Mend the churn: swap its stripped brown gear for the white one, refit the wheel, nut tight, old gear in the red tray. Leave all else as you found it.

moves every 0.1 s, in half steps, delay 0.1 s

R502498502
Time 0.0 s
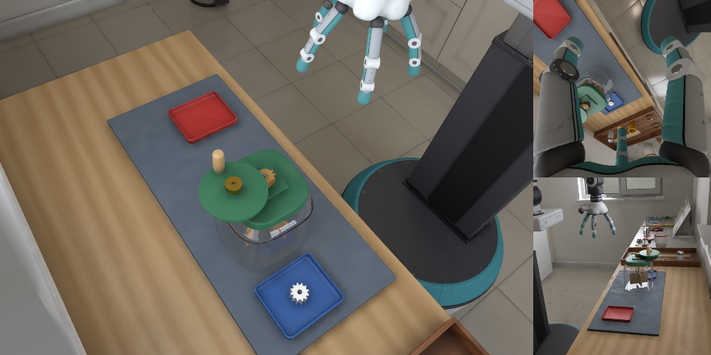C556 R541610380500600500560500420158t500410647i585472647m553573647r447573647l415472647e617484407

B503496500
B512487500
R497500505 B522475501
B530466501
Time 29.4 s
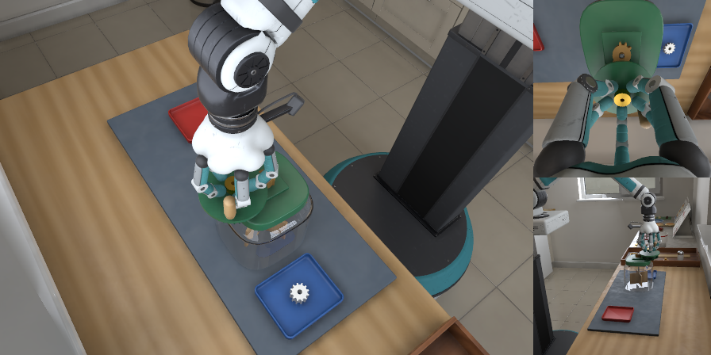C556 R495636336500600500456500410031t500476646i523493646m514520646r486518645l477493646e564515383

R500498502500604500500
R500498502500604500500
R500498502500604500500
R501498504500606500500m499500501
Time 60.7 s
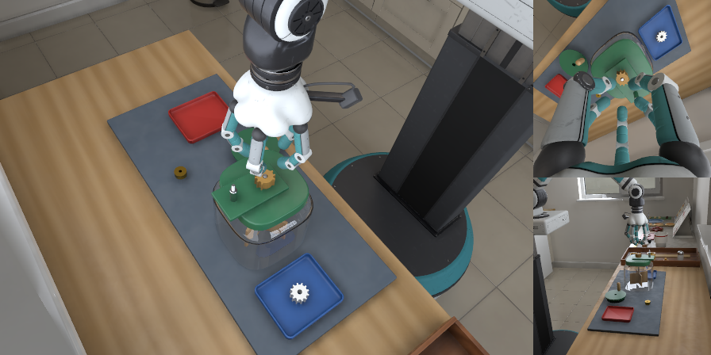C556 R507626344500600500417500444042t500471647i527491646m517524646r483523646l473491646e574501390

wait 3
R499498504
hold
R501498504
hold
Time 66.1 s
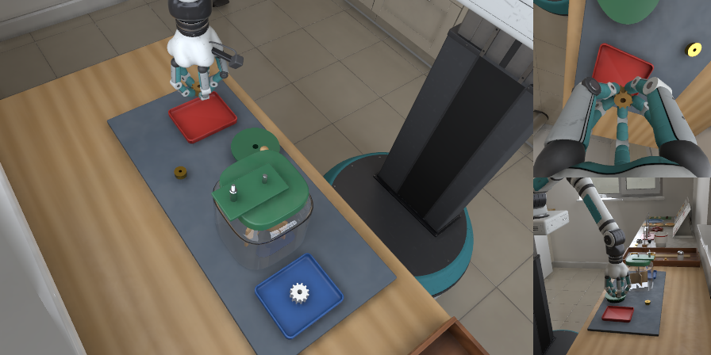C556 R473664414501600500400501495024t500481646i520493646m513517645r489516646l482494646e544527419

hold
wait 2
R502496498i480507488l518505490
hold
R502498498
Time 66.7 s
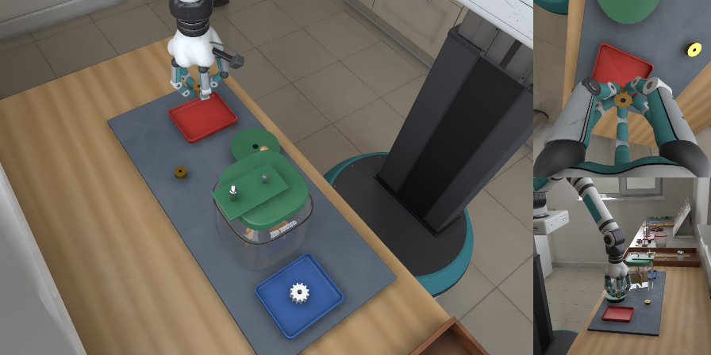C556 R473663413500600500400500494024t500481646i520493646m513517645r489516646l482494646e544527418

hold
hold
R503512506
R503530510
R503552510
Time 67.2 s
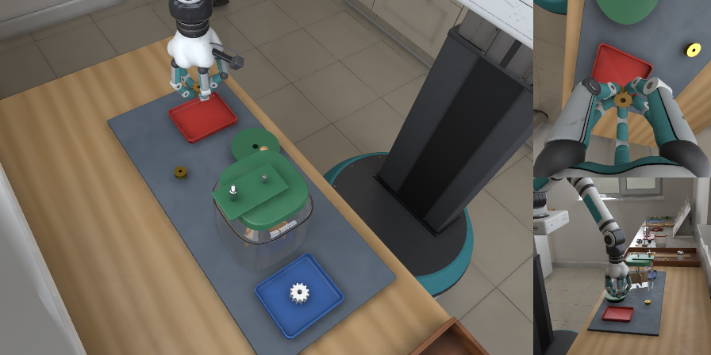C556 R473664413500600500400500494024t500481646i520494646m513517645r489516646l482494646e543528418

R503564508
R503562504
R502552502
R502538500
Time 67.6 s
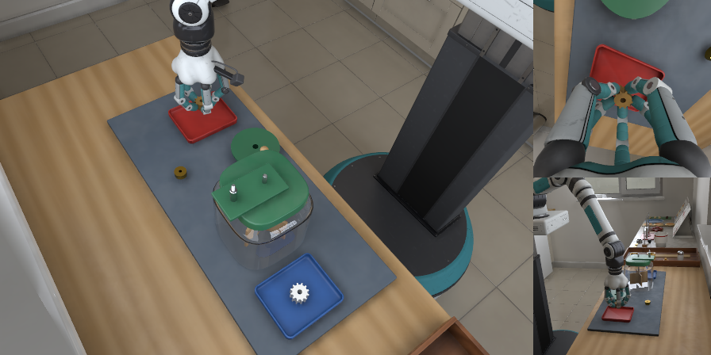C556 R473677415500600500400500494024t500481646i520494646m513517645r489516646l482494646e540537419

R502528500
R502520500
R504518501
hold
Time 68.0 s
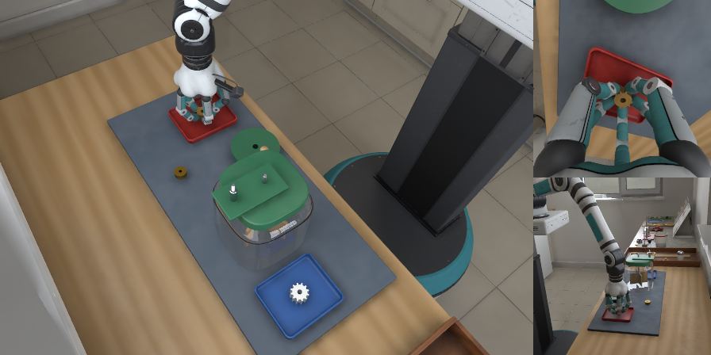C556 R473685415500600500400500494024t500481646i520494646m513517645r489516646l482494646e538543419

R502502500
hold
hold
Rt501511495i484505491m492488493r509487492l513503493
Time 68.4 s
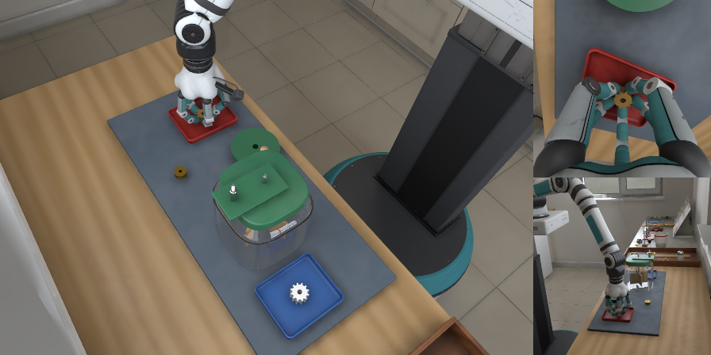C556 R473686415500600500400500494024t500481646i520494646m513517645r489516646l482494646e538544419

R502496500t500504499i494502498m497496498r503496498l505501498
Rt500499500i501500500m500501500r500501500l499500500
R502496502r500501500
R502494502t500499499m501500499
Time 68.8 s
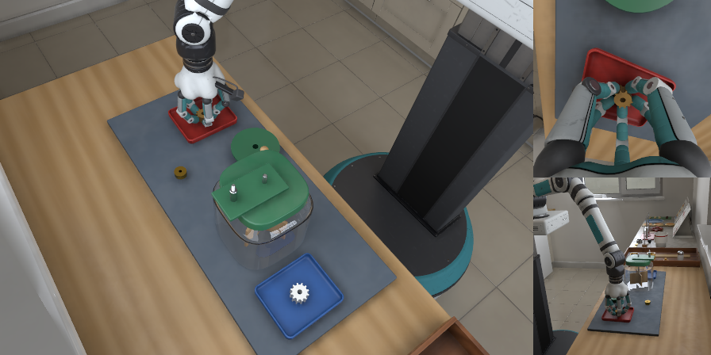C556 R473686415500600500400500494026t500480647i521494647m513518646r488517647l481494646e538544419

Ri500500499m501500499r500500499l500500499
R502496500t500497499i502499499m502502499r499502499l498499499
R502494500t500492500i507498500m504506501r495506500l492497500
R502480500i508497500m504506501r495507500l492497500
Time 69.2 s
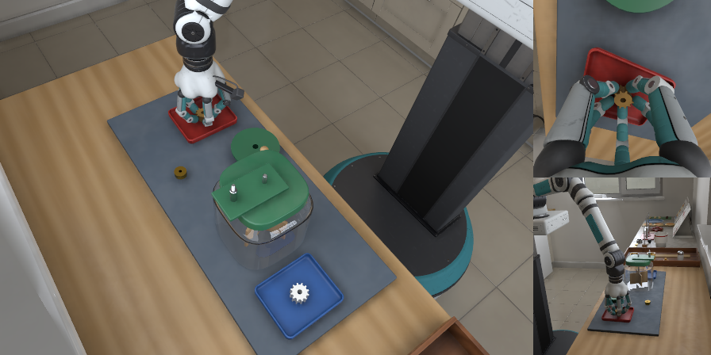C556 R473685415500600500400500494029t500478646i522493646m515519645r487518646l480493646e538544419

R502466500i505498501r496505501l494498501
R505454493i501499501m500501501
R511446480
R524438456500498500500i499500500r500499500
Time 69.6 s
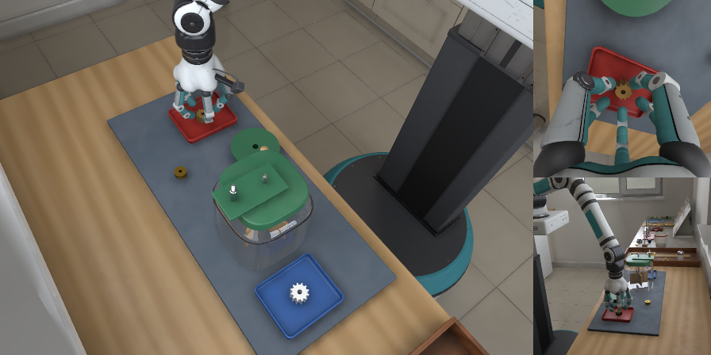C556 R473679414500600500400500494044t500471646i529491647m518524646r483524647l473491646e539538419

R535436436500496500500r500499500
R540434427500494500500
R539432423500494500500
R539432423500494498500
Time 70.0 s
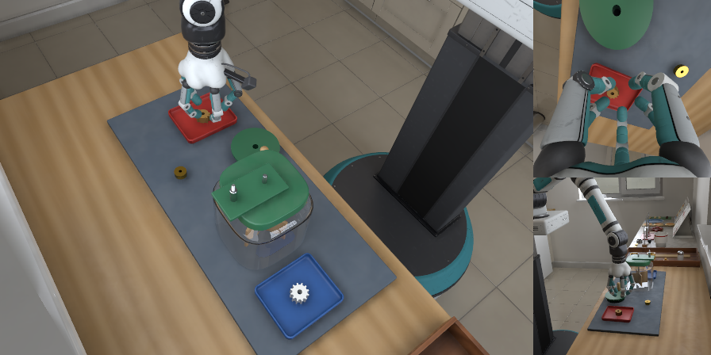C556 R480666402499600500400499492043t500470646i528491647m517524647r483524647l472491646e546525412

R541432425500496498500
R541432425500496498500
R539432423500494500500
R539436423
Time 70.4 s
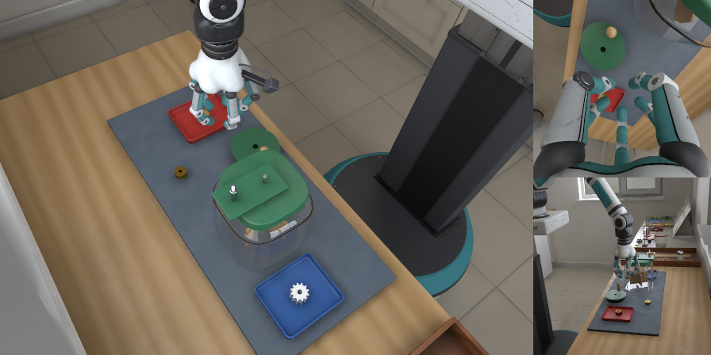C556 R488651385500600501401500488043t500470646i528491647m517524647r483524647l472491646e555513404

R541440423500496498500
R543446419498494498500
R546454414498494498500
R547462410500494500500
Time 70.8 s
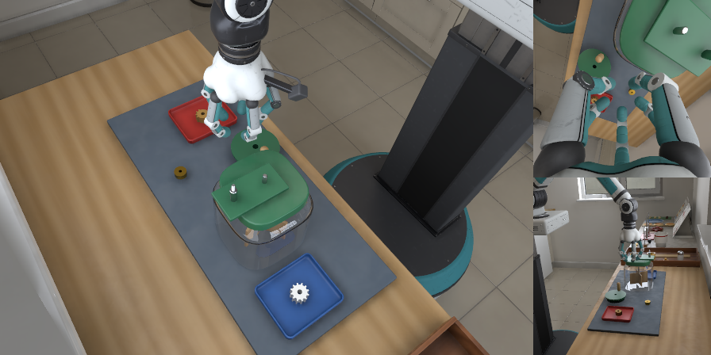C556 R497638367500600500401500484043t500470646i528491647m517524647r483524647l472491646e565505397

R547472408500494500500
R547484406
R549492406498496498500
R551496406498494498500
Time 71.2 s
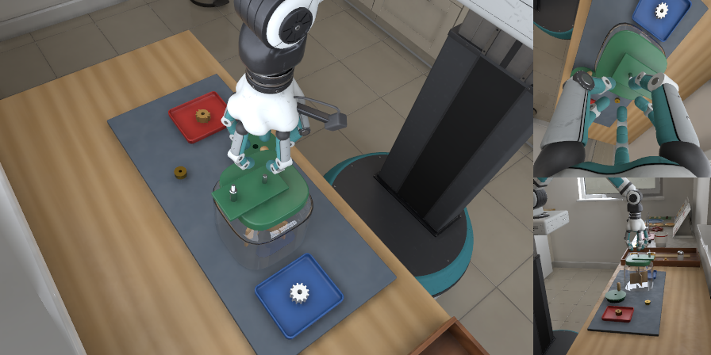C556 R507632346499600501402499480043t500470646i528491647m517524647r483524647l472491646e572503389

R549498408500494500500
R549508408500494500500
R545522410498494500500
R539548423498494498500
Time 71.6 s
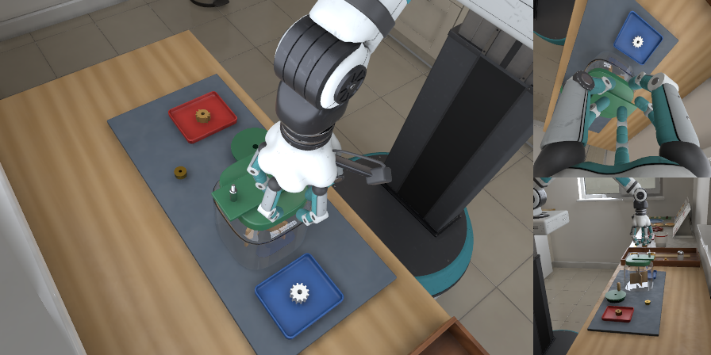C556 R517632325500600501403500476043t500470646i528491647m517524647r483524647l472491646e576506379

R532570441498494498500
R521590463498494500500
R511598480498494500500
R505596495498496500500
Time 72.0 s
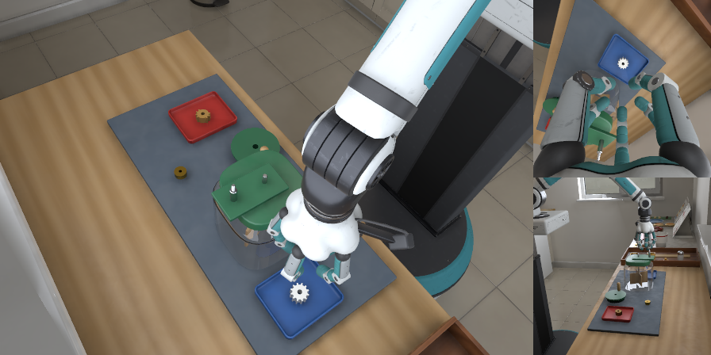C556 R524647311500600501404500472043t500470646i528491647m517524647r483524647l472491646e575517368

R502584502498496500500
R501562504
R501538504
R501516504
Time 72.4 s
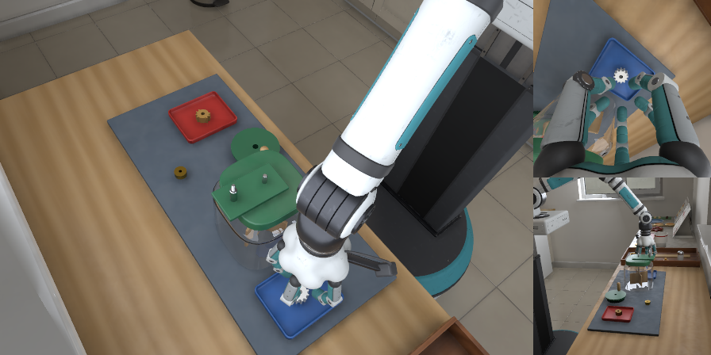C556 R525666310500600501405501469043t500470646i528491647m517524647r483524647l472491646e571529363

hold
R500498502500498500500
hold
hold
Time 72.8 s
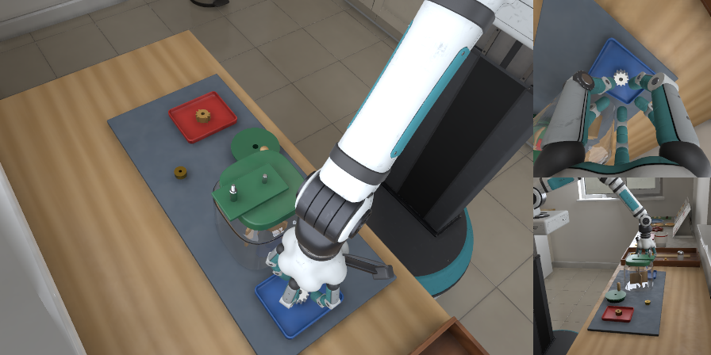C556 R525668310500600500405500468043t500470646i528491647m517524647r483524647l472491646e570531362

hold
R501498504
R501498506
R499498506
hold
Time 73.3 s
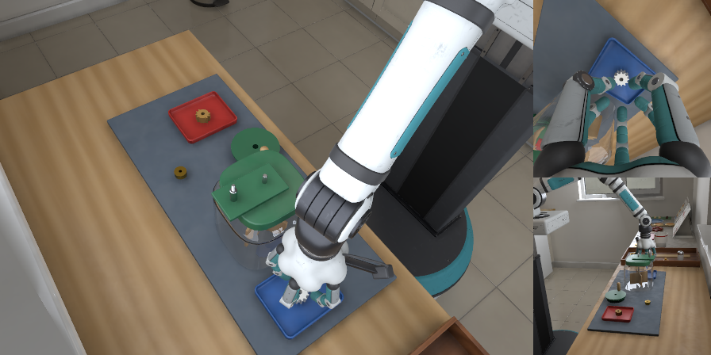C556 R525668310500600500405500468043t500470646i528491647m517524647r483524647l472491646e570531362

hold
hold
R503514504
R503530506
R503546504
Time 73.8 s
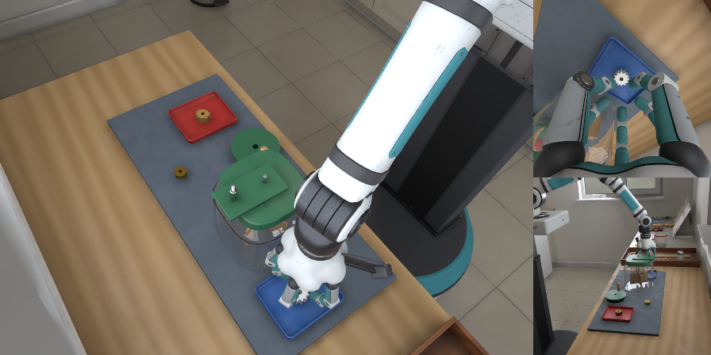C556 R525670310500600500405500468043t500470646i528491647m517524647r483524647l472491646e570532362

R501552504
R503548504
R500538502
R500530502
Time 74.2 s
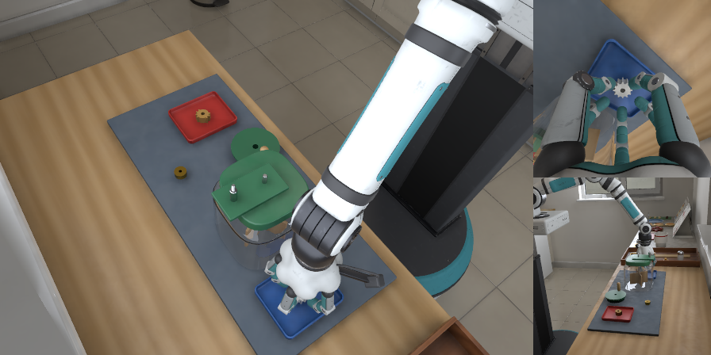C556 R525681310500600501405501468043t500470646i528491647m517524647r483524647l472491646e568540360

R500522502
R501510504
hold
hold
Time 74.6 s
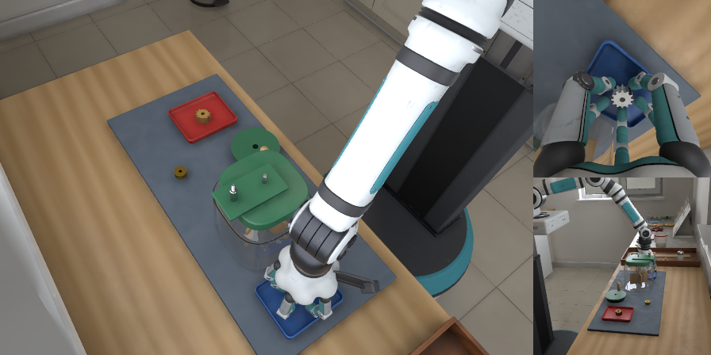C556 R525686310500600500405500468043t500470646i528491647m517524647r483524647l472491646e567544359

hold
Rt500503500i497501500m498497500r502497500l503501500
Rt500506500i493502500m496494500r504494500l506502500
Rt500509500i490503500m494491500r506492500l509503500
Rt500505501i495502500m496495500r503496500l505502500
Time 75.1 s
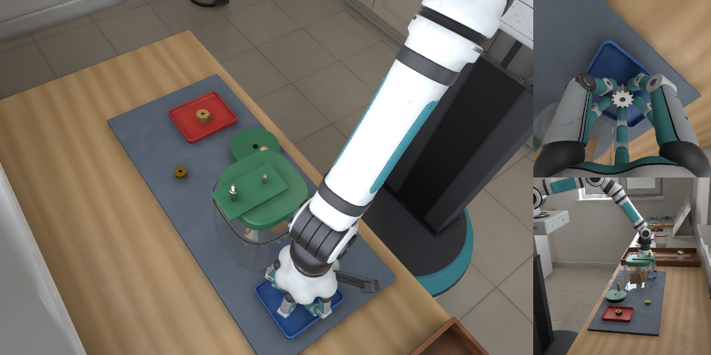C556 R525686311500600500405500468035t500474646i524492647m515520647r485520647l476492647e567544359

Rt500504501i495502500m497495500r504495500l505502500
Rt500502499i496501498m497496498r503496498l504501498
Rt500508496i488504494m492489493r508490494l511504494
Rt500513492i481506488m488483488r512484488l518506489
R500490502t500515492i479507487m487482487r513483487l520507488
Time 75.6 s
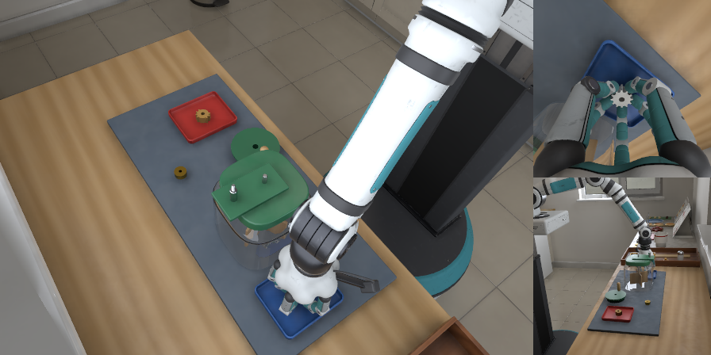C556 R525686311500600500405500468025t500478647i520493647m512516647r488516647l480493647e567544359

R500474502t500514492
R500456502l519506489
R500442502
R500426502500496500500r512484489
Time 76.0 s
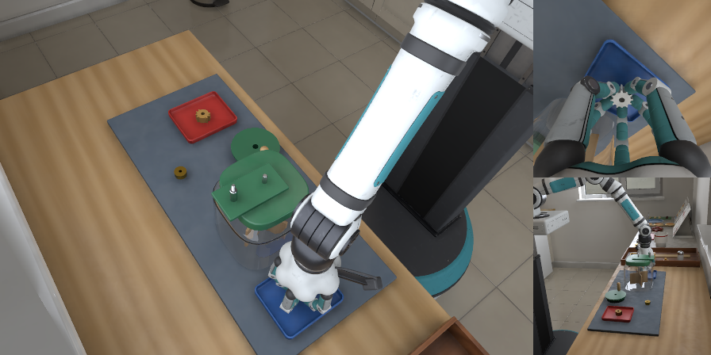C556 R525681310500600500405500468023t500479646i519494646m512516647r489516646l481494646e568540360

R500412502500492500500
R500402502500492500500
R500398502500492500500
R501398504500490500500
